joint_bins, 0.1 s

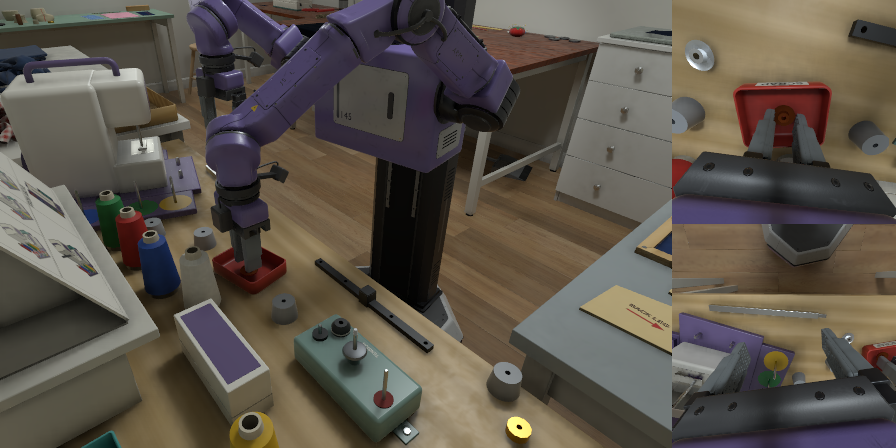R joints 152 51 49 126 -25 -98 87, 379 -191 163, 0 0 -100, 0 100 0, 94. L joints 135 -12 19 81 10 -63 32, 550 58 34, 0 0 -100, 18 98 0, 26. Torso joints 564. Base. Camera 932 574 498, -65 -54 -53, -64 77 1

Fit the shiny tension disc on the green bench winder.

128 128 128 128 128 128 128 255 133 125 132 131 131 126 132 71 128 128 128 128
